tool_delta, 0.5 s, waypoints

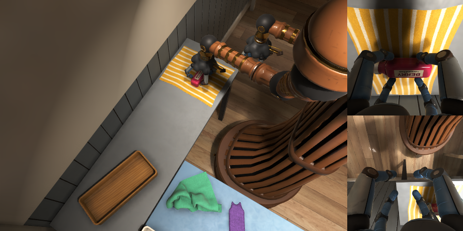R 342 1238 856, 0 100 -1, -98 0 -20, 69, tips 0 -45 179, 45 0 179, 0 44 179, -44 0 179. L 67 1308 836, -11 99 6, 20 8 -98, 89, tips 0 55 179, 54 0 179, 0 -54 179, -55 0 178. Base. Camera 1347, -6 91 41, 100 6 0

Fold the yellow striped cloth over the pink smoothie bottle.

R500539518507507504500t500500500i500500499m500500500r499500500 L503530446494507496485t500494499i495500500m500510500r510500500 B500500500
